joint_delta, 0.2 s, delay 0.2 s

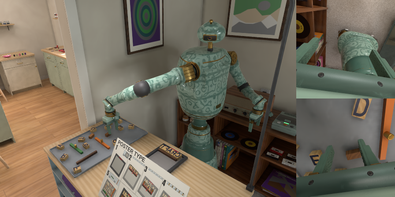R joints 117 95 97 73 62 71 -15, -243 -634 923, 1 1 -100, 16 -99 -1, 53. L joints 15 35 -40 113 74 -119 86, 330 207 839, 0 0 -100, 0 -100 0, 110. Torso joints 416. Base. Camera 841 -1202 1711, -70 57 -42, 65 76 -4

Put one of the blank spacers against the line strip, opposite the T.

R493590487354465535539500 L500500500500500500500500 B500500500
